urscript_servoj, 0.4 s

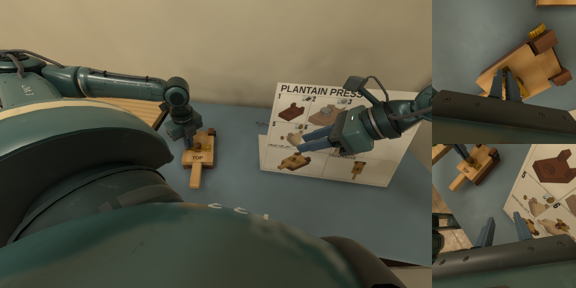R joints 105 26 -101 99 -58 51 -31, 435 48 188, -6 59 -80, 100 7 -2, 38. L joints 47 96 -58 135 85 -79 -58, 284 365 68, 0 0 -100, 99 -14 0, 8. Torso joints 401. Base. Head 42 48. Camera 88 53 467, 50 45 -74, 67 -74 0
servoj([1.8254, 0.4624, -1.7666, 1.7216, -1.0210, 0.8950, -0.5441]) # right
rq_move(167) # right
servoj([0.8150, 1.6788, -1.0137, 2.3489, 1.4839, -1.3780, -1.0112]) # left
rq_move(237) # left
set_torso([0.401])
set_base([0.000, 0.000, 0.0000])
set_head([0.7327, 0.8389])

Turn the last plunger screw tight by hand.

servoj([0.7810, 1.6800, -0.9821, 2.3531, 1.4779, -1.3757, -1.9906]) # left
rq_move(255) # left
set_base([0.000, 0.000, -0.0002])
